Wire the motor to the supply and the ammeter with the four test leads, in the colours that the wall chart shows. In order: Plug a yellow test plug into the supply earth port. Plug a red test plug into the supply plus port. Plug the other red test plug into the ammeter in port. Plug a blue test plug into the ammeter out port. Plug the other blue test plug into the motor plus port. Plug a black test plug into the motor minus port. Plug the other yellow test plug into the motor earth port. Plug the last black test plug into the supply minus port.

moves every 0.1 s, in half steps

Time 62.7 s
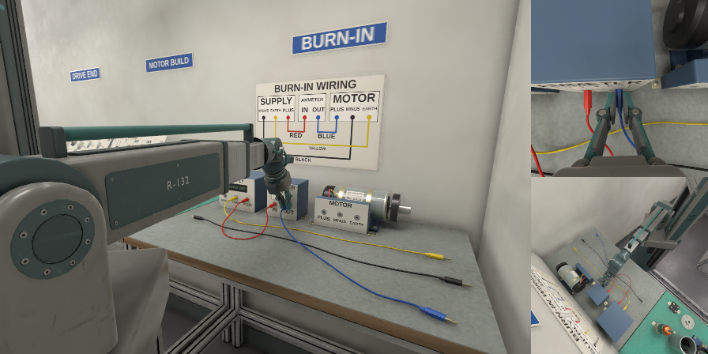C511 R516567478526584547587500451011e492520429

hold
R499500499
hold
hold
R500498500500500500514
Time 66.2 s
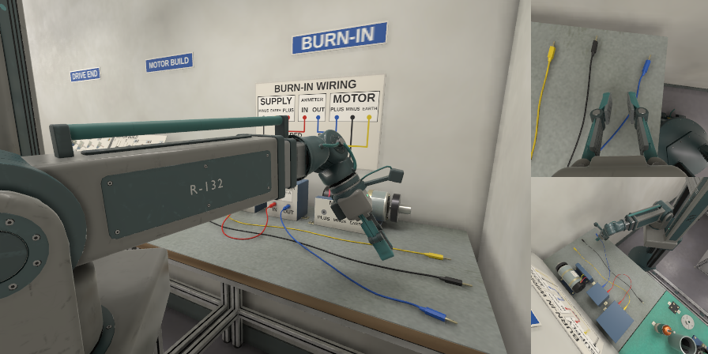C511 R561562381552583480464501407025e513515376

R559510393499546499500
R555508400499536499500
R548508415497524500500
R534506438499514501500
R518504465
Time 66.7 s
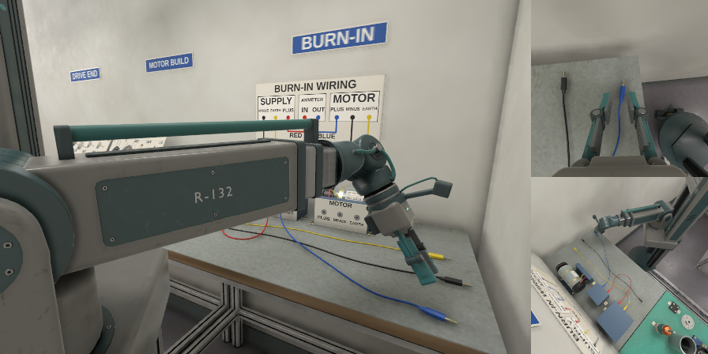C511 R572563364547583470445500416025e524517367

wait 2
R501500499
hold
R501502499
R504514499500506500500
R506530497500514500500
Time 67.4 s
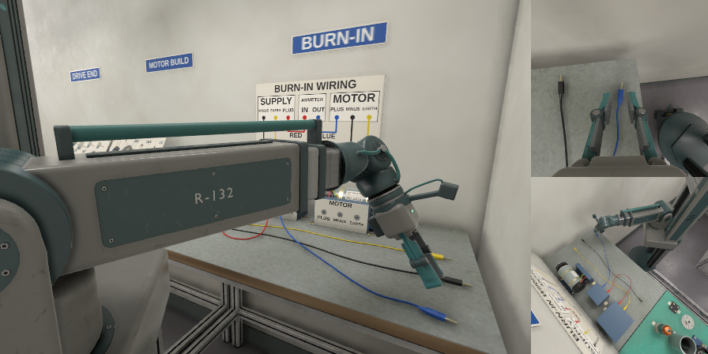C511 R572564363546583469444500417025e526517365

R507546496500522500500
R507554496500526500500
R507556496500522500500
R506550497500516500500
R501542499
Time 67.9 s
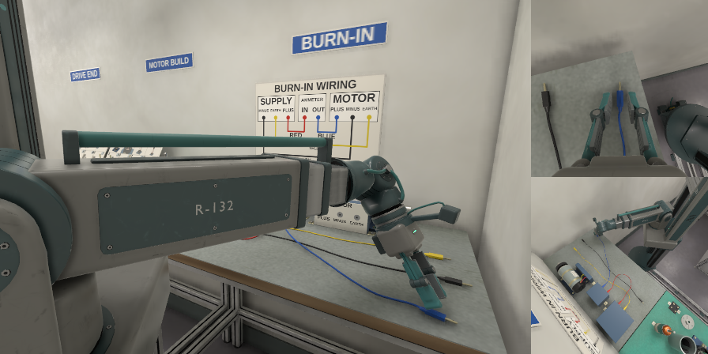C511 R574574362541583462433500426025e530526368

R500532500
R500520500500502500500
R500510500
hold
R500500500500500500475
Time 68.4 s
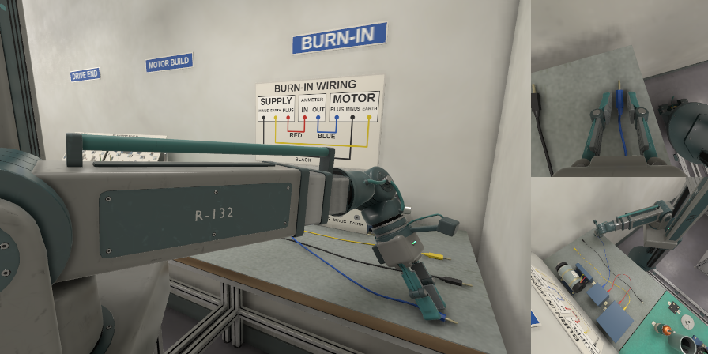C511 R574578362541583461431500427025e531529369

hold
R500500500
hold
hold
hold
